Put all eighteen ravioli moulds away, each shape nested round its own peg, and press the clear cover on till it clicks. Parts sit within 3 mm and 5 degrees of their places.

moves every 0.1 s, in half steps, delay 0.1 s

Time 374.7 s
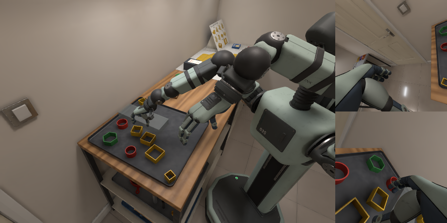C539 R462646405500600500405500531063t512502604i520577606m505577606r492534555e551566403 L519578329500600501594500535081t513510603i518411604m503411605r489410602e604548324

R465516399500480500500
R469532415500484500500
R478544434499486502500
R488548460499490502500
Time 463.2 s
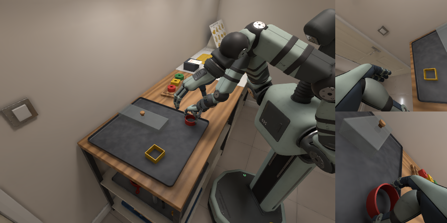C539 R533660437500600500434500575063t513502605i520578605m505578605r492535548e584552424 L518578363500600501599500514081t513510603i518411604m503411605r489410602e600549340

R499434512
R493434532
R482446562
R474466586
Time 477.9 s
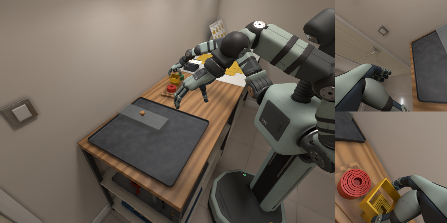C539 R514648540501600500405501532065t513501604i520578605m506578605r492536547e590570494 L518578363500600501599500514081t513510603i518411604m503411605r489410602e600548339

R505514516
hold
hold
hold
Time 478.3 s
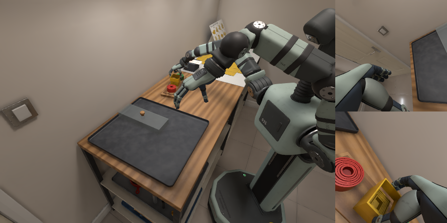C539 R514651543500600500406500535065t512501604i520578605m506578605r492536547e590572495 L518578363500600501599500514081t513510603i518411604m503411605r489410602e600548339

hold
Rt501512501
R504496495
hold
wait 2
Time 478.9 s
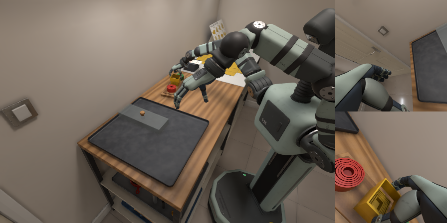C539 R514651543500600500406500535065t512501605i520578605m506578605r492536547e590572495 L518578363500600501599500514081t513510603i518411604m503411605r489410602e600548339

hold
R502498497498500499500
hold
R502500497497500500500
R502502497
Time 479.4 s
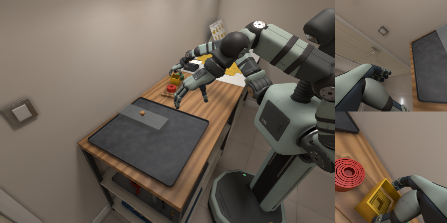C539 R514651542500600499406501535065t512501605i520578605m506578605r492536547e590572495 L518578363500600501599500514081t513510603i518411604m503411605r489410602e600548339

R502504497
R504506498
R504508498
R503510500
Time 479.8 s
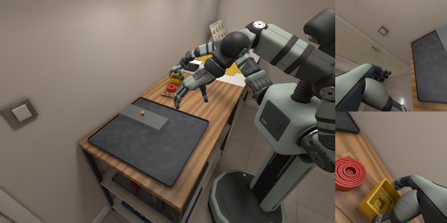C539 R515653542500600498406501535065t512501605i520578605m506578605r492536547e590573496 L518578363500600501599500514081t513510603i518411604m503411605r489410602e600548339

R501510498t502513500
R502510497
R502510497
R502508497
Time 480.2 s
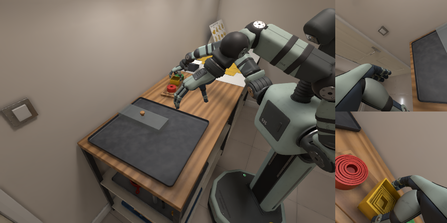C539 R515655542500600498406501535064t514501604i520578605m506578605r492536547e589574496 L518578363500600501599500514081t513510603i518411604m503411605r489410602e600548339

R501508498
R502508497
R504508498
R504508498t499512500m499493500
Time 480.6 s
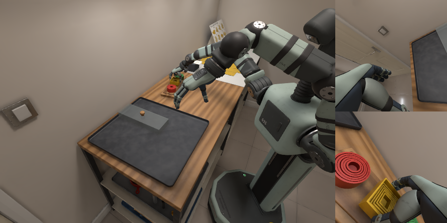C539 R514657542500600498406501535064t514501604i520578605m506578605r492536547e589575497 L518578363500600501599500514081t513510603i518411604m503411605r489410602e600548339

R504510498
R501510498
hold
hold
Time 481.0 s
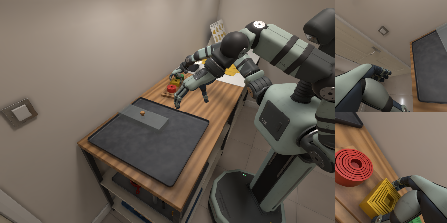C539 R515660542500600498406501535065t513501604i520578605m505578605r492536547e588576497 L518578363500600501599500514081t513510603i518411604m503411605r489410602e600548339

hold
Rt500509501i500496501m500495500
R502500497t500503500i500499500m500498500
Rt500499500i500501500m500501500
hold
Ri500501500m500501500
R503494500t500499500i500501500m500501500
R503478500t500497500i500503500m500503500
R502458497t500495500i500505500m500505500r500499502
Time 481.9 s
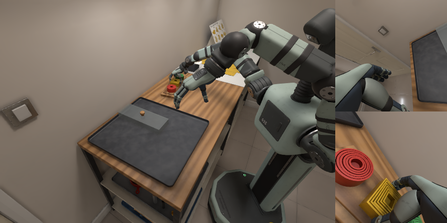C539 R515660542500600498406501535068t513499604i520580605m505579605r492536547e588576497 L518578363500600501599500514081t513510603i518411604m503411605r489410602e600548339

R501444493i500503500r500498505
R497440485500498500500t500504500i500498500m500497500r500498509e510476487
R485450463500494500500t500509500i500493500m500492500e502476481
R469464438500492500500t500512500i500491500m500489500e490478474
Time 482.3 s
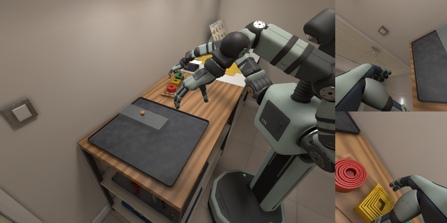C539 R514649540500600498406501534072t513497604i520582606m505581605r492534553e590570494 L518578363500600501599500514081t513510603i518411604m503411605r489410602e600548339

R458480417501492498500t500512500i500490500m500489500r500500501
R451490406503490500500t500506500i500489500m500493500
R449496402502490501500t500506500i500496500m500495500
R452498402499490502500t500504500i500496500m500496500
